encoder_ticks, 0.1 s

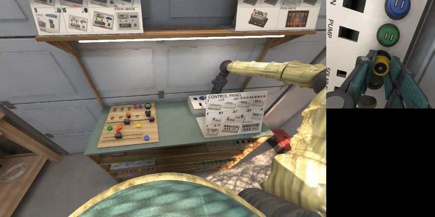R joints 118 58 44 80 -71 -72 -73, 801 -584 967, 0 1 -100, 100 -8 0, 25. Torso joints 665. Base. Head -10 44. Camera 131 -16 1518, 71 -12 -69, -17 -98 0
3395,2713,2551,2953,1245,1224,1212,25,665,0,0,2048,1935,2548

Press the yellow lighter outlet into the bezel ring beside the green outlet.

3391,2712,2549,2953,1245,1232,1212,15,665,0,0,2048,1935,2548
